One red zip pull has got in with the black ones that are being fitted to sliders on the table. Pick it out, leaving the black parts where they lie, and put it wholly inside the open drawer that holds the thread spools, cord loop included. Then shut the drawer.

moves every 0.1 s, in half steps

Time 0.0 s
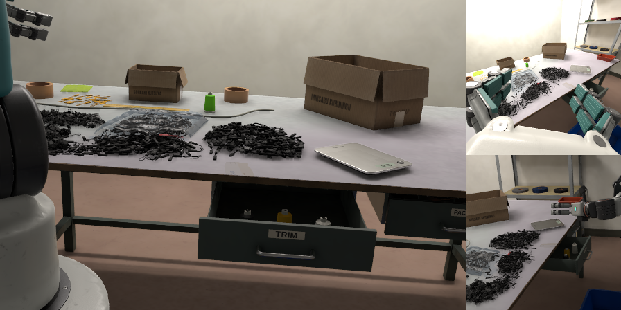C517 R402514515557520579574528439120e427435391

R503498497500500500460
R508502506499500501460
R516512521497502506460
R526524541494504508460
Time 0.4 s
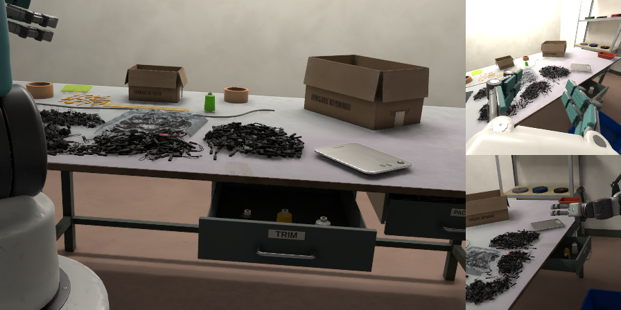C517 R405516519558523578573529438080e427435392

R537534558490504509460
R543542569489506512463
R547546573488506514500
R547546576487506515500
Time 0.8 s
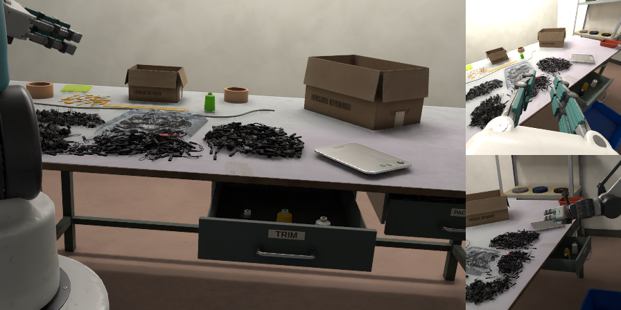C517 R414526535558535573567529432040e423437403

R549546577487506515500
R549546577487506515500
R547546576487506515500
R547546576487508515500
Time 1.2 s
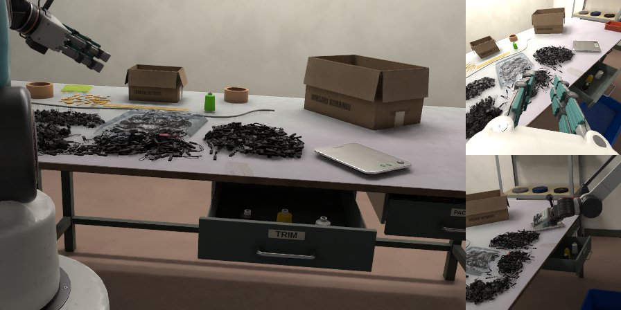C517 R424537552557549566560529426040e421442417

R549548577487506515500
R549548577488506514500
R549546577488506514500
R549546577487506515500
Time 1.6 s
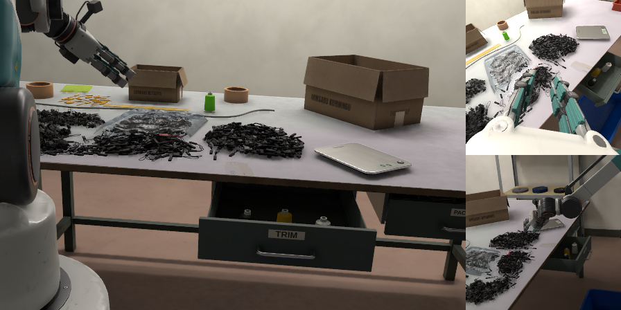C517 R435549571555561557553527420040e422449433

R547546576487506515500
R547546576488506514500
R547546576488506514500
R549546577489506515500
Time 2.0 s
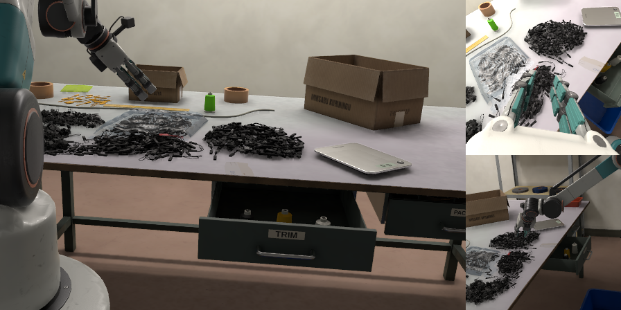C517 R445560588551572547546524415040e426461450

R547546576489506515500
R546550575487506515500
R543556572487506515500
R541556563489506512500
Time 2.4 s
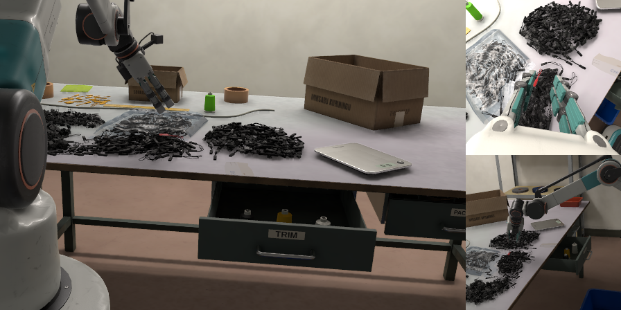C517 R455573605544582537539520410040e431478466

R536552554491506511500
R525542539492504510500
R517528525495502507500
R511514512
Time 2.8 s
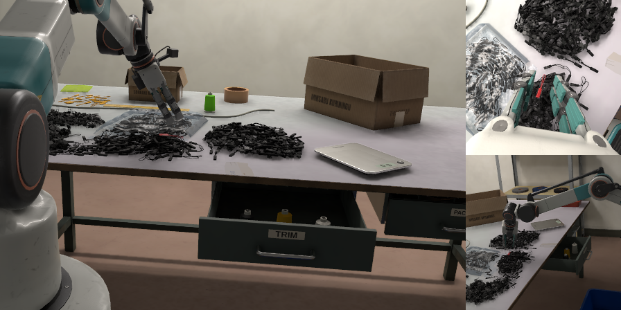C517 R460581613540586531535517408040e435495476

R504504504501500501500
hold
R500496497
hold
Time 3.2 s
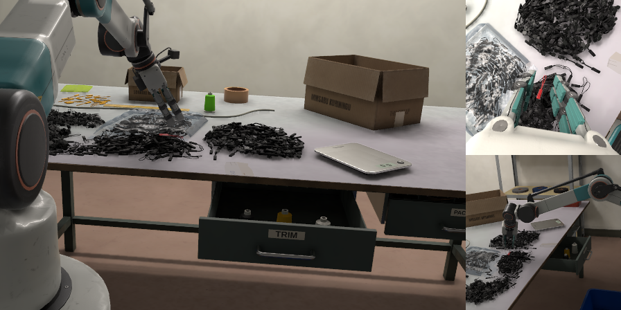C517 R460582614540586531535517408040e435497476

hold
hold
R500494497
R502492496
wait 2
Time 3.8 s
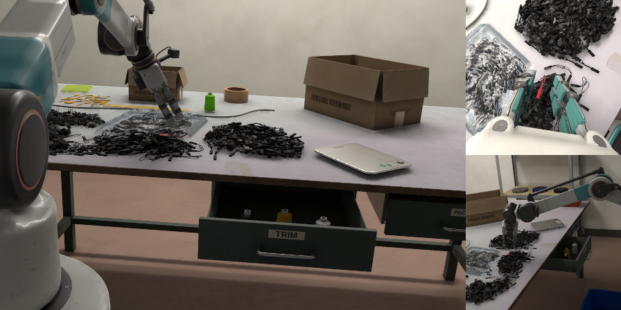C517 R460581613540586531535517408040e435496476

R503500500500500500490
R511510503499502501500
R524520508497502503500
R533530513496502504500
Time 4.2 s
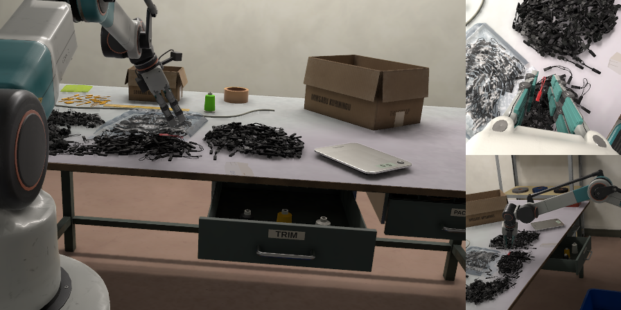C517 R462584615539587530534516407030e436500478

R536534513496504504500
R531528510496504504500
R519518507
R511506501499500501500
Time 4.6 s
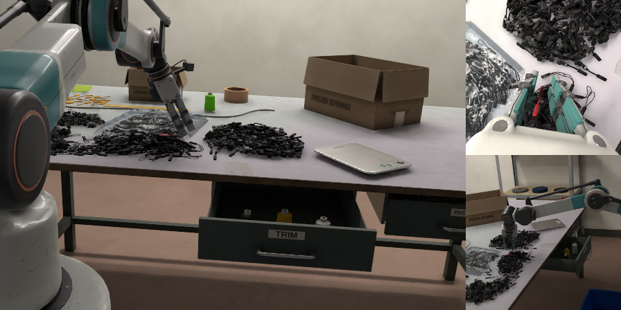C517 R468591617538589526532514406030e440511481

R504500499
hold
hold
R501508499501500499487
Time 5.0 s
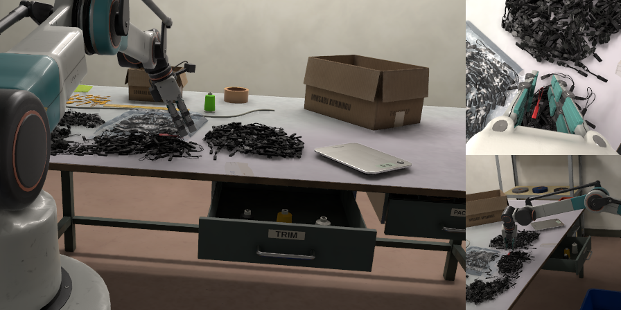C517 R469591618537589526532514406030e440512482

R503518497
R501520499
R501512499
R500504497
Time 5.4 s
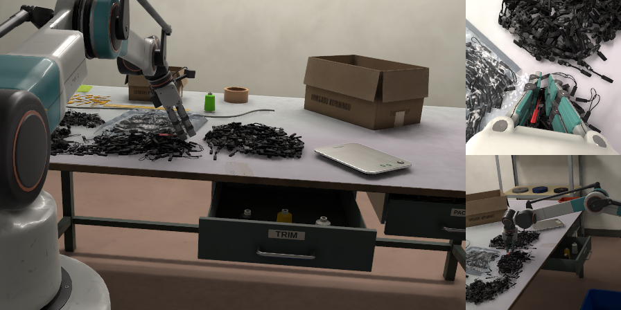C517 R469596618538589526532514406017e440514482

R502500496
R501500499501500501483
R501500499
hold
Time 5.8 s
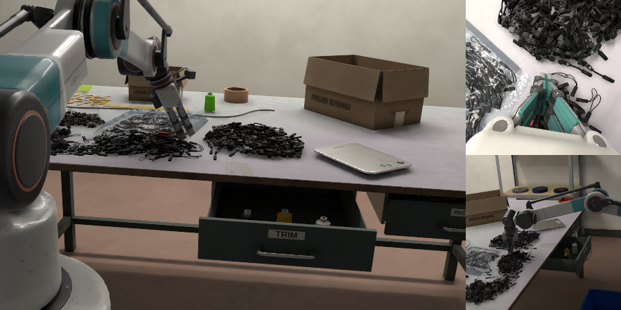C517 R469596618537589526532515406000e440514482

hold
R500488497
R500476497
R500464494
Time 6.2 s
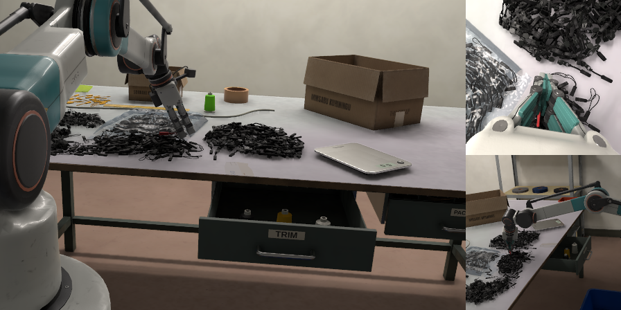C517 R469594618537589526532515406000e440513482

R500456492
R499446490
R499434487
R499436487
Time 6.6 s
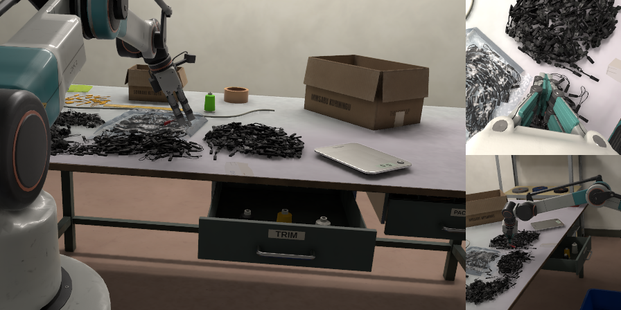C517 R469583616537589526532515406000e440504479

R501452489
R500470494
hold
hold
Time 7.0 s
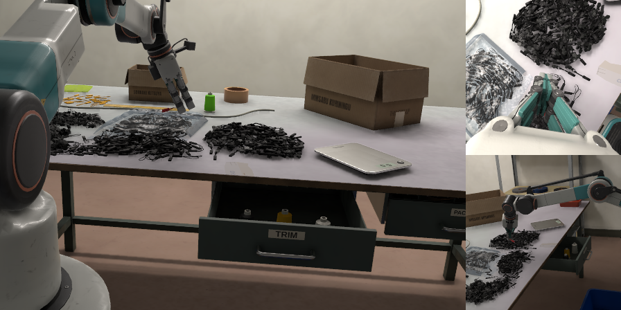C517 R469576615537589526532515406000e440500478

hold
hold
R511498479499504499500
R523500463497508500500
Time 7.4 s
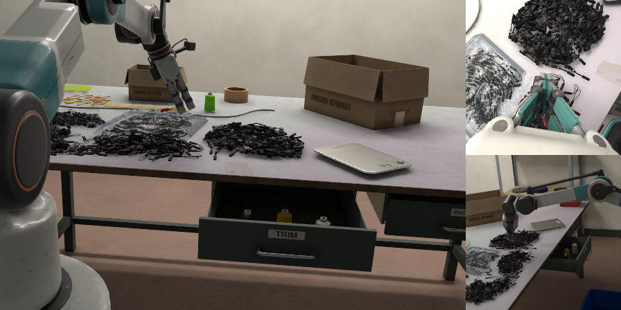C517 R470576613538589526531514406000e440498477

R534502445496512501500
R543504431496514501500
R548504419496516501500
R553504412494518500500
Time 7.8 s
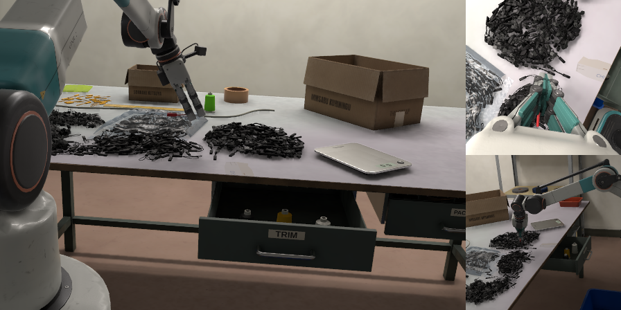C517 R478578599540590520521512403000e443486471

R555506412494518500500
R555508412493520501500
R554506411493520501500
R554506411493518501500
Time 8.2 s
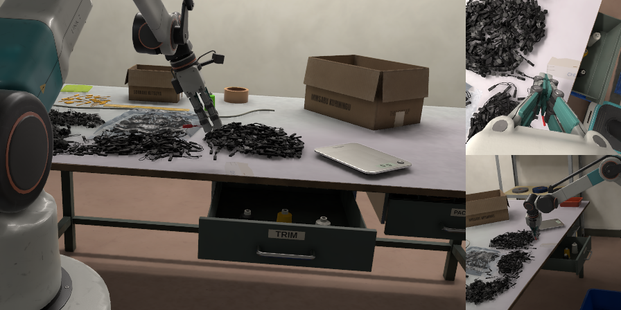C517 R490580579542590511507508401000e448476463

R554506411494518500500
R553506412494520500500
R554506413493520501500
R555506412493518501500
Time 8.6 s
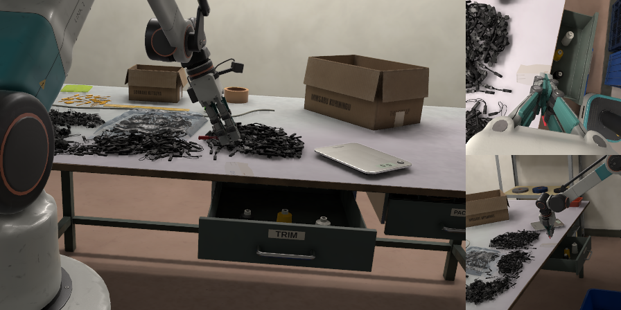C517 R502582560542591501493505400000e453469457

R555508412494518500500
R552514415494520500500
R552530426494518500500
R548546440496512501500
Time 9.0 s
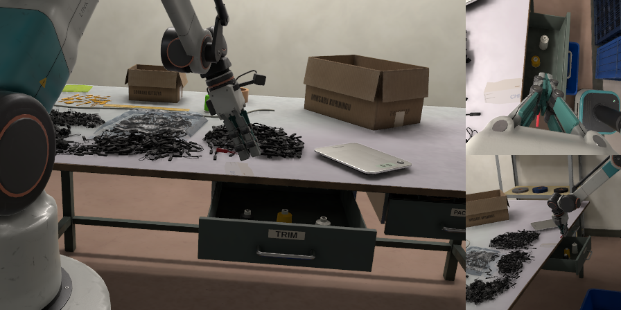C517 R514586542542591492480501402000e458466452

R542560460497506500500
R534568475
R528574486
R525576491
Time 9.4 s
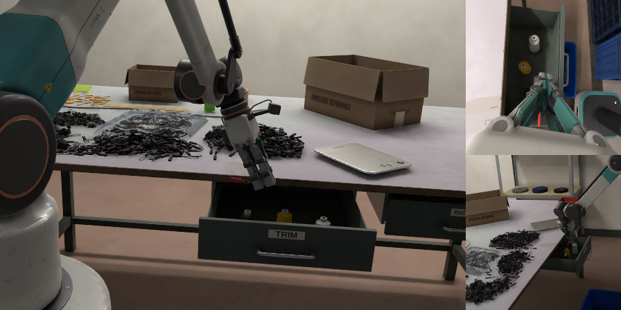C517 R522602535542590490477500403000e464473457

R525576491
R523576493
R523574493
R523568493
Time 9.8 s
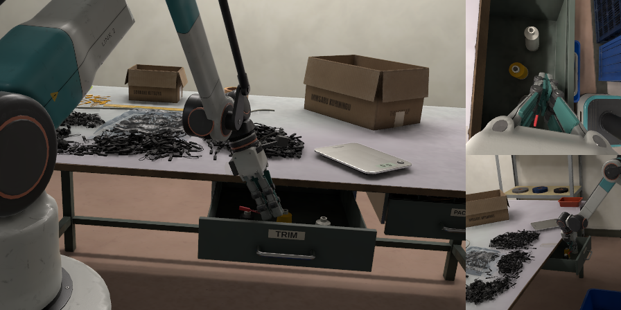C517 R528620534542590490477500403000e470485463

R519554494
R510538496
R506526497
R506518497500502500500
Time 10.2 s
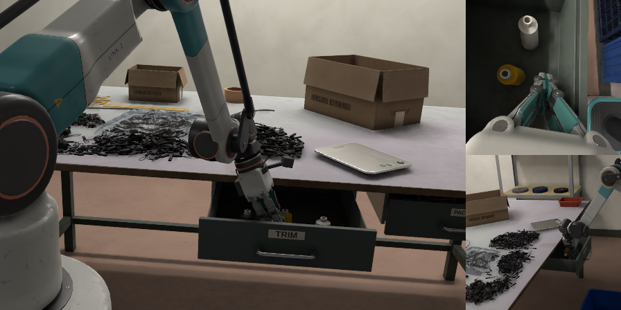C517 R531630533542590490477500403000e473492467

R506516497
R504514496
hold
hold
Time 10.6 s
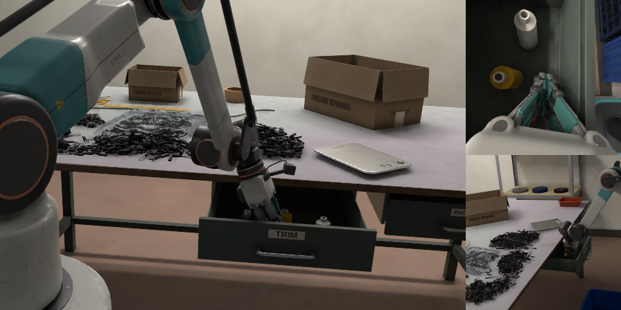C517 R532633533541590490476500403000e474495467

hold
hold
hold
hold
R497498500
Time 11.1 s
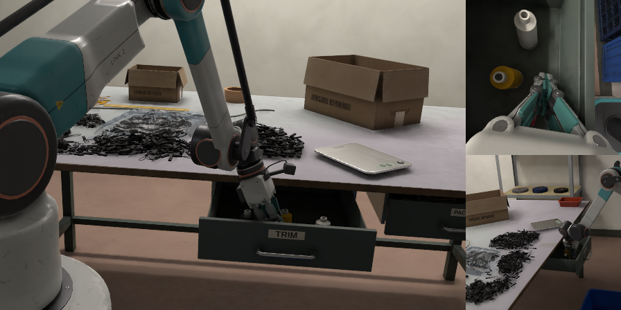C517 R532633533541590490476500403000e474495467

hold
hold
hold
R499496499500500500510
R499496499500500500509
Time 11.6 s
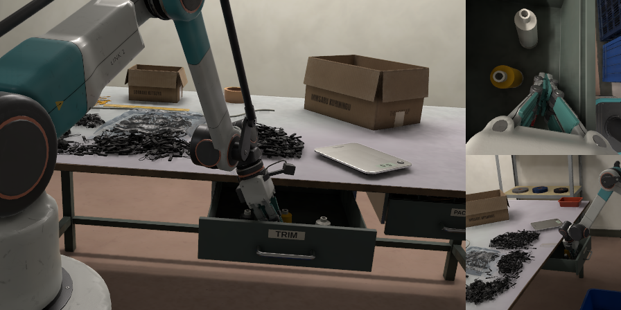C517 R532633533541590490476500403000e474495468

hold
hold
hold
hold
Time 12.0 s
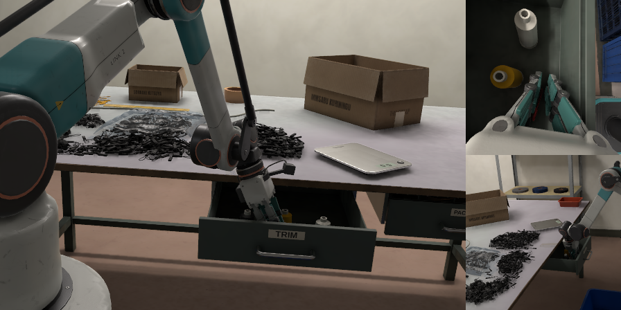C517 R532633533541590490476500403015e474495468

R497488500
R493472501
R486452502
R480438502
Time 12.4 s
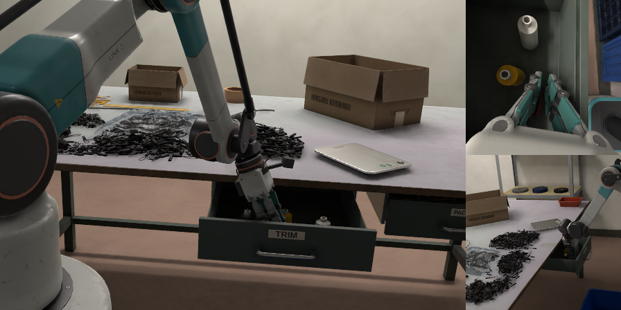C517 R531628533541590490476500403015e472491466

R474424502
R470410500501498501500
R471404491507496505485
R474408475515492511500
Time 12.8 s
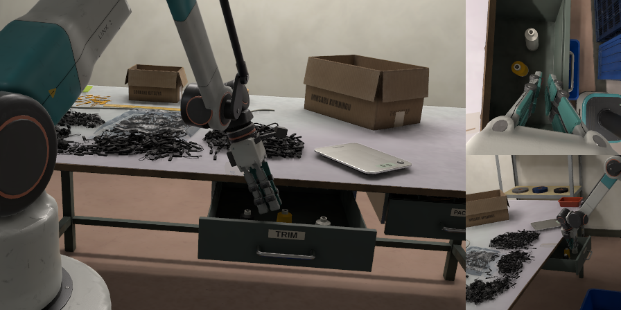C517 R525609533540591492478501403015e467476458

R491436449519488515500
R515480421519488518500
R533512411518490516500
R539522408519490515500
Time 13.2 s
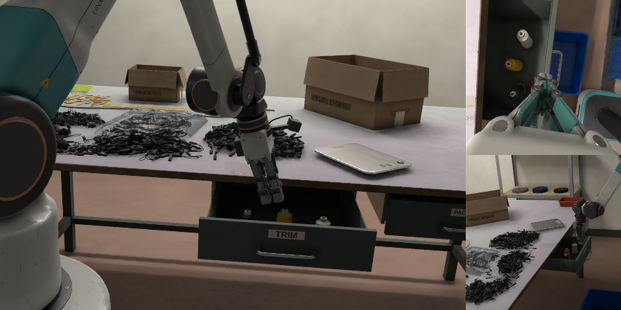C517 R527603518528596508485513402000e470463444

R536526408519490515500
R534532410518490516500
R527552432518488516500
R516578464518488516500
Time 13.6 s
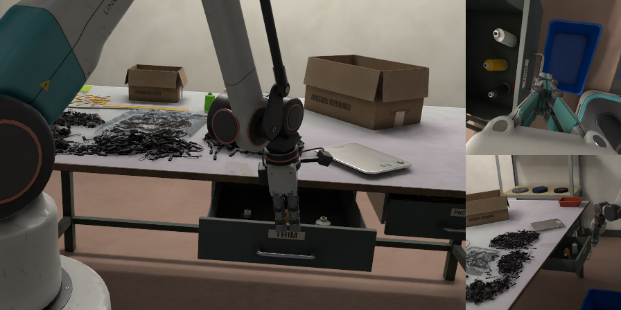C517 R534612500515596524491526404000e483464436

R506588489516490515500
R501580501514492512500
R497562503511494509500
R497542503507496507500
